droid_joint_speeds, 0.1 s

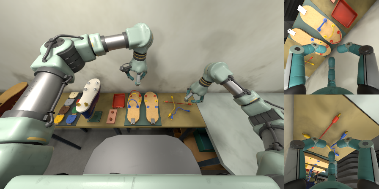R joints 54 50 -45 96 123 -125 -100, 494 -312 77, -2 20 -98, -100 0 2, 29, tips 0 -23 133, 19 11 133, -20 11 132. L joints 99 11 -89 82 138 -126 5, 527 34 215, 3 15 -99, 36 92 15, 30, tips 0 23 133, 20 -11 132, -20 -11 132. Torso joints 370. Base. Head 0 49. Camera 105 -2 582, 66 0 -75, 0 -100 0

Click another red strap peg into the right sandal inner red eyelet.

[-0.15, -0.09, -0.09, -0.16, -0.57, -0.02, 0.20, 0.79, 0.000, 0.000, 0.000, 0.000, 0.000, 0.000, 0.000, 0.000, 0.000, 0.07, -0.13, 0.01, -0.38, 0.11, -0.23, -0.37, 0.79, 0.000, 0.000, 0.000, 0.000, 0.000, 0.000, 0.000, 0.000, 0.000, -0.002, 0.000, 0.000, 0.00, 0.00, 0.00]
